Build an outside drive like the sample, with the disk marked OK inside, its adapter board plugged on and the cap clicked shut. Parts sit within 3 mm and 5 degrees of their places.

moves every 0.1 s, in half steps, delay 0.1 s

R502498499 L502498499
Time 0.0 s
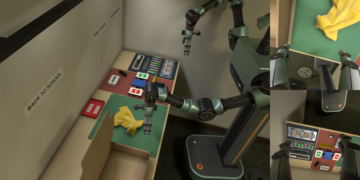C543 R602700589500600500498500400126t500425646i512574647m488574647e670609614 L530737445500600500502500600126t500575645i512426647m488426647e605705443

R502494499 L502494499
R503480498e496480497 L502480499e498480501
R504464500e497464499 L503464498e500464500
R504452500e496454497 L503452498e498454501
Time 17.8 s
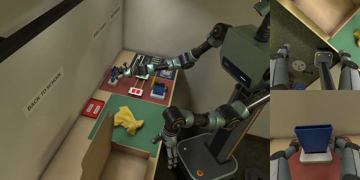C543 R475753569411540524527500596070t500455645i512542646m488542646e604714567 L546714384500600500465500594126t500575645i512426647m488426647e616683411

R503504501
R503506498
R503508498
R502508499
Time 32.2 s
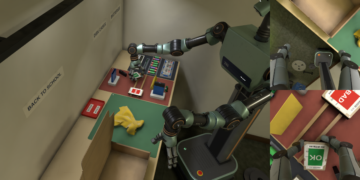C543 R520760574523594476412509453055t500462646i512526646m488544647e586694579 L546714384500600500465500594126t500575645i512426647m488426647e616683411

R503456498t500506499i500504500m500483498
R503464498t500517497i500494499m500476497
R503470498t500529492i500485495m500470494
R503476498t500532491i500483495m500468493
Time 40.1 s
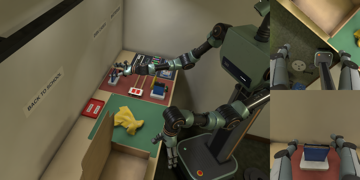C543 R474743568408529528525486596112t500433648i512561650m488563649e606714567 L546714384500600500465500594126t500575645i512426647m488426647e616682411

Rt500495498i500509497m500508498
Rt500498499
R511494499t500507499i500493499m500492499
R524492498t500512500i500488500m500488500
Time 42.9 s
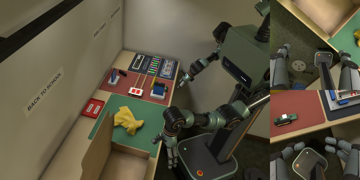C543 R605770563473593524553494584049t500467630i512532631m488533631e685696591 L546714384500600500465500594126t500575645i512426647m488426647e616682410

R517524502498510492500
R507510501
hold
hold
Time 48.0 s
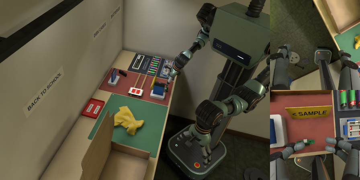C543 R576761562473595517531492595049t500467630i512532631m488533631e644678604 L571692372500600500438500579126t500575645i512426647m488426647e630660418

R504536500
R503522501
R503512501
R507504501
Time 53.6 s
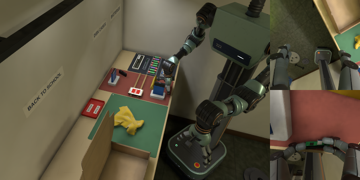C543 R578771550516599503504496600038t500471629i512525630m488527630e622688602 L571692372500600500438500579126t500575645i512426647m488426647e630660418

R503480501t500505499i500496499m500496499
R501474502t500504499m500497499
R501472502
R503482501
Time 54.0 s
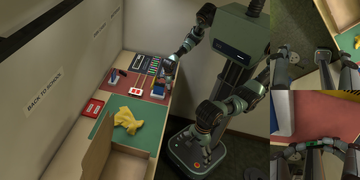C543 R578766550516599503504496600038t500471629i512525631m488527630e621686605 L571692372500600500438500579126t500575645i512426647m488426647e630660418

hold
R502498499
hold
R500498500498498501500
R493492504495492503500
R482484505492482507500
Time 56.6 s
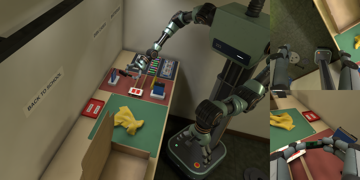C543 R501744557425545451439485578038t500471629i512525631m488527630e595667620 L571692372500600500438500579126t500575645i512426647m488426647e630660418

R450482521485550534500t500503500
R445482521486562536500t500504499
R444484522490570531500
R443486521493574524500t500505498i500496499
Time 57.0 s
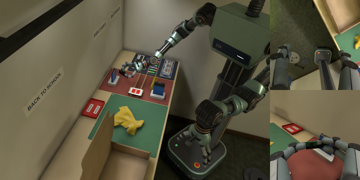C543 R489740562404520482478483596038t500470630i512525630m488527630e601686605 L570692372500600500438500579126t500575645i512426647m488426647e630660418

R440492520497576515500t500506498m500495498
R443496513500572504500
R449500508503566494500
R461500504503554489500
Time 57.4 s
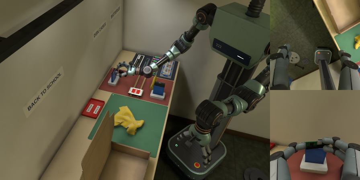C543 R476739567407512535533485593038t500471630i512525630m488527630e591697578 L570692372500600500438500579126t500575645i512426647m488426647e630660418

R475498500503536489500
R488496500502520492500t500505499m500496499
Rt500504499i500497499
R503498501500502500500
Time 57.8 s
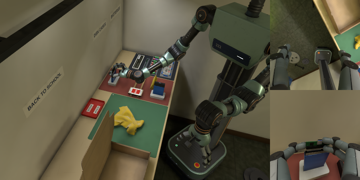C543 R471740568419517556553479583038t500471630i512525630m488527630e584697568 L570692372500600500438500579126t500575645i512426647m488426647e630660418

R503498501
hold
hold
hold
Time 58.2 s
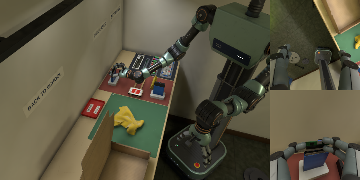C543 R471740568419517556553479582038t500471630i512525631m488527630e584697568 L571692372500600500438500579126t500575645i512426647m488426647e630660418

R501494502
hold
hold
hold
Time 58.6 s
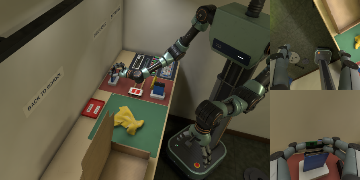C543 R471739568419517556553479582038t500471630i512525631m488527630e584697568 L571692372500600500438500579126t500575645i512426647m488426647e630660418

hold
R503500501499498498500
R504504500498498497500
R505506502497498495500
R505508502497498495500
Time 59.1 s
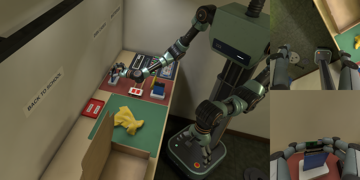C543 R471740568419519555552479583038t500471630i512525631m488527630e584697569 L571692372500600500438500579126t500575645i512426647m488426647e630660418

R504506503
R503506501
R502508499
R502508499
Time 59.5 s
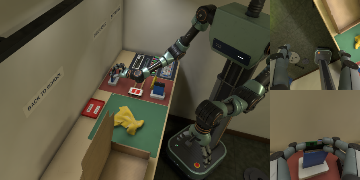C543 R472743568419521554551479584038t500471630i512525631m488527630e584697569 L571692372500600500438500579126t500575645i512426647m488426647e630660418

R503498501
Ri500496499m500495498
hold
hold
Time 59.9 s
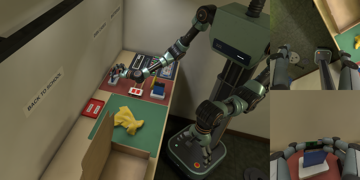C543 R471743568419521554551479584038t500471630i512525631m488527630e584697569 L571692372500600500438500579126t500575645i512426647m488426647e630660418

hold
hold
R503498501i500497499m500496498
R503502501
R503506501
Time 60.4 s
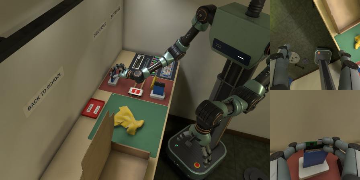C543 R471743568419521554551479584038t500471630i512525631m488527630e584697569 L571692372500600500438500579126t500575645i512426647m488426647e630660418

R503510501
R503516501t500505499i500496499m500495498
R503520501
R504524503t500505498i500495499m500494498
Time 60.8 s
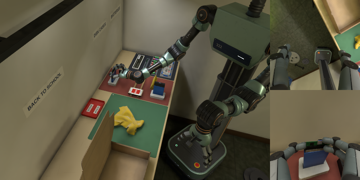C543 R471743568418520554551479584038t500472630i512526631m488528630e583697567 L571692372500600500438500579126t500575645i512426647m488426647e630660418

R504528503t500506497i500494498m500494499
R497502502500500500500t500506498
R497502504
hold
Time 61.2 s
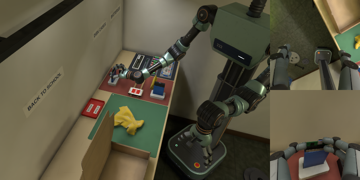C543 R471743568418519555550478583038t500472629i512526631m488529630e583697567 L571692372500600500438500579126t500575645i512426647m488426647e630660418

hold
hold
hold
R503496501
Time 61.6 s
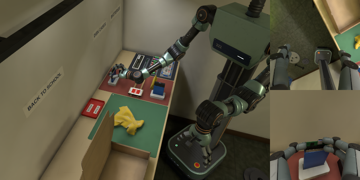C543 R471743568418519555551478583038t500472629i512526631m488528630e583697567 L571692372500600500438500579126t500575645i512426647m488426647e630660418

R501488502
R501488502t500504498i500495498
R503492501t500503499i500496499m500496499
hold
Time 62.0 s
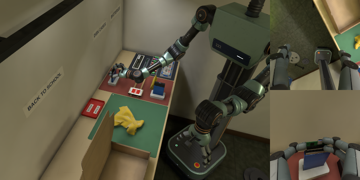C543 R471742568418519554551478584038t500472629i512525631m488528631e584697569 L570692372500600500438500579126t500575645i512426647m488426647e630660418

Rt500504499
hold
hold
R503496501496502500500
R504496500494502501500
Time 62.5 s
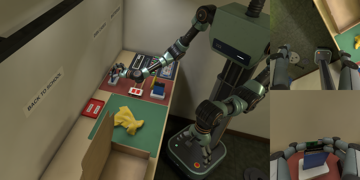C543 R471741568418520555551479583038t500472629i512526631m488528631e584697569 L570692372500600500438500579126t500575645i512426647m488426647e630660418

R505496502495502503500
R505498502495502503500
R504500500495502503500
R503502501
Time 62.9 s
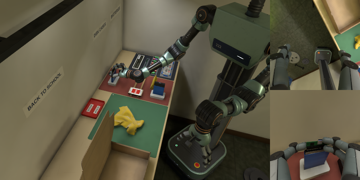C543 R471741568419521555552483584038t500472629i512526631m488528631e584697569 L571692372500600500438500579126t500575645i512426647m488426647e630660418

R503504501
R503506501
R502504499
R503498501t500505498i500495498m500495498
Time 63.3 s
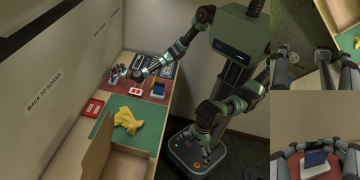C543 R471742568419520555553484583038t500472629i512526631m488528631e583697568 L571692372500600500438500579126t500575645i512426647m488426647e630660418

hold
hold
hold
hold
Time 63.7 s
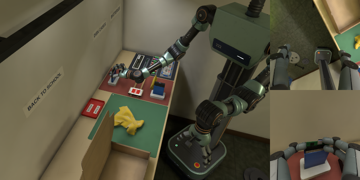C543 R471742568419521555553484583038t500472629i512525631m488528631e584697569 L571692372500600500438500579126t500575645i512426647m488426647e630660418

hold
Rt500504499
R502496499503500501500i500496499
R502494499504500503500
R503494501506502506500
R503496501506502506500
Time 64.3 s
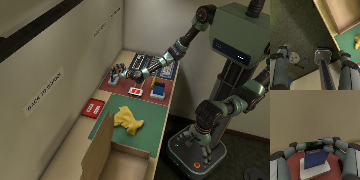C543 R471742568419519556553483583038t500472629i512526631m488528631e583697567 L570692372500600500438500579126t500575645i512426647m488426647e630660418

R502498499505502504500
R503500501
R503502501
R503504501
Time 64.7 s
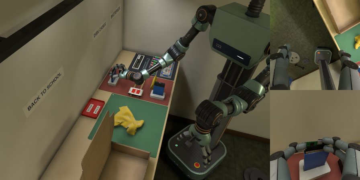C543 R471742568419515557555482582038t500472629i512526631m488528631e583697566 L571692372500600500438500579126t500575645i512426647m488426647e630660418

R503504501
R503498501
hold
hold
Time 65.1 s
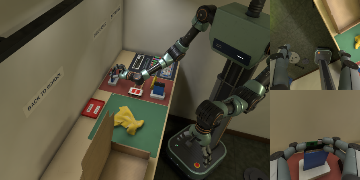C543 R471742568419515557554482582038t500472629i512526631m488528631e583697565 L571692372500600500438500579126t500575645i512426647m488426647e630660418

hold
hold
hold
hold
R503502501
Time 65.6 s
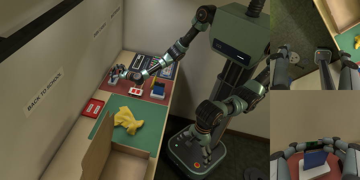C543 R471742568419515557554482582038t500472629i512526631m488528631e583697566 L571692372500600500438500579126t500575645i512426647m488426647e630660418

R503506501
R504510500
R505514502t500505499i500495499m500494498
R505520502i500494498
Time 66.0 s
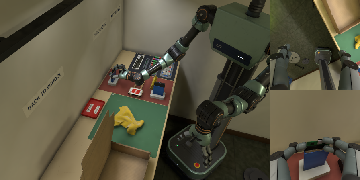C543 R472743568419514557555481582038t500472629i512526631m488528630e582697565 L571692372500600500438500579126t500575645i512426647m488426647e630660418

R505524502
R507528501t500505498
R508532502
R508538502
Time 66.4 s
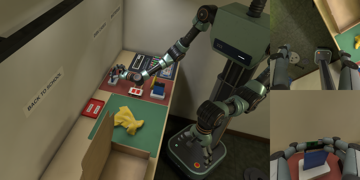C543 R472743568419513557555480581038t500473629i512526631m488529630e581696563 L572692371500600500438500579126t500575645i512426647m488426647e630660418

R509542504
R496504505499500498500
hold
hold
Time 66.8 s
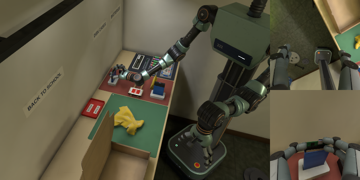C543 R471743568419513557554479581037t500473629i512526631m488529630e581696564 L571692372500600500438500579126t500575645i512426647m488426647e630660418

hold
L505498502
hold
hold
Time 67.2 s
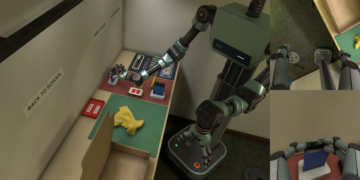C543 R471743568419513557555480581037t500473629i512526631m488529630e581696564 L571692372500600500438500579126t500575645i512426647m488426647e630660418

R500502500501500502500
R500500500502500503500t500504499i500495498m500495499
Rt500501500i500498500m500498500
R502498499499500503500t500499500i500501500m500501500
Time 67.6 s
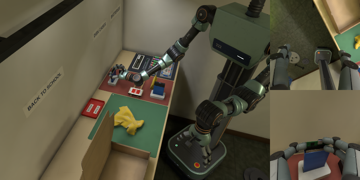C543 R470743568419511558555479581038t500473629i512526631m488529630e581696563 L571692372500600500438500579126t500575645i512426647m488426647e630660418

Rt500498500i500502500m500502500
Rt500497500i500503500m500503501
hold
hold
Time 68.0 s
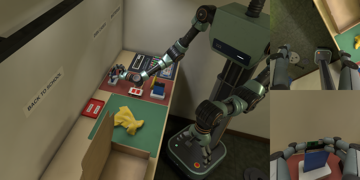C543 R470743568419511558555480581043t500470629i512528631m488531631e581696563 L570692372500600500438500579126t500575645i512426647m488426647e630660418

Rm500502500
hold
hold
R504494503500496496500
R505490504499492494500m500499500
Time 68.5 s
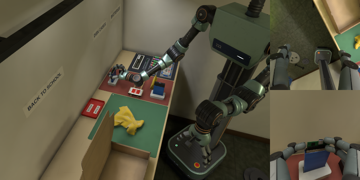C543 R470743568419511557555480581045t500469629i512529631m488533631e582697564 L570692372500600500438500579126t500575645i512426647m488426647e630660418

R505490504498492492500i500502500m500498499
R504492503496492493500m500497499
R503494501
Rm500499500
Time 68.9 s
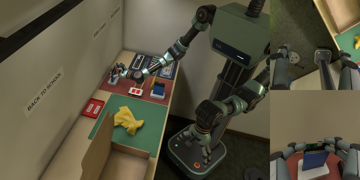C543 R471742568416517552549479585045t500469629i512530631m488531630e585697570 L571692372500600500438500579126t500575645i512426647m488426647e630660418

hold
Rt500505501i500497499m500496500
Rt500506501m500495500
Ri500494499m500495500
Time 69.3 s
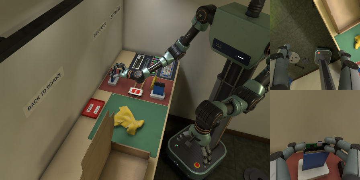C543 R471742568416517552548479585042t500471629i512530631m488529631e585697570 L570692372500600500438500579126t500575645i512426647m488426647e630660418

Rt500499500i500495500m500501500
Ri500495500
Ri500495500
Ri500495500
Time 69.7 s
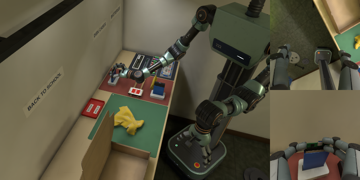C543 R471741568416517552549479585039t500471630i512524631m488529631e585697570 L571692372500600500438500579126t500575645i512426647m488426647e630660418

Ri500495500
Ri500495500
Ri500495500
Ri500495500
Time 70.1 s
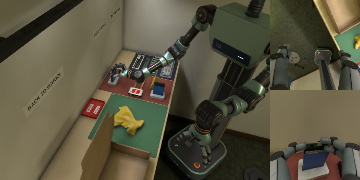C543 R471741568416517552549479585037t500470630i512519631m488529631e585697570 L571692372500600500438500579126t500575645i512426647m488426647e630660418

Ri500495500
Ri500494500
hold
Ri500494499
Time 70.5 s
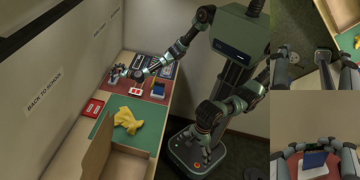C543 R471741568416517552549479585035t500470630i512514632m488529631e585697570 L571692372500600500438500579126t500575645i512426647m488426647e630660418

Ri500494499
Ri500494499
Ri500494499
Ri500493499
Ri500493499
Rt500504499i500498498m500499500
Rt500507498i500497497m500498499
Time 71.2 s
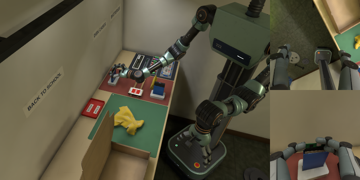C543 R471741568416517552549479585032t500470630i512509632m488529631e585697570 L571692372500600500438500579126t500575645i512426647m488426647e630660418

Rt500509497i500496496m500496498
Rt500509497i500494496m500495498
Rt500507498i500495497m500496499
Ri500495498m500494499
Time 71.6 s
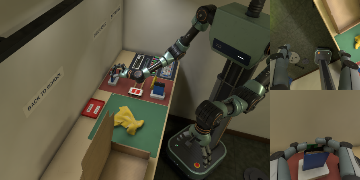C543 R471741568416517552549479585026t500475629i512507629m488529630e584697570 L571692372500600500438500579126t500575645i512426647m488426647e630660418

Rt500506498i500497500
Rt500507498m500493498
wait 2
R504504503
R506510503
R506514503
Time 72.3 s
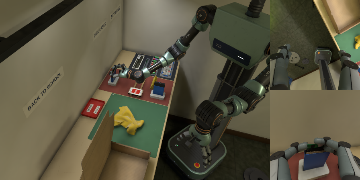C543 R471741568416516552549479585025t500475629i512505629m488529630e584697569 L571692372500600500438500579126t500575645i512426647m488426647e630660418

R506518503
R507522505
R507526505
R508530507i500497498m500493498
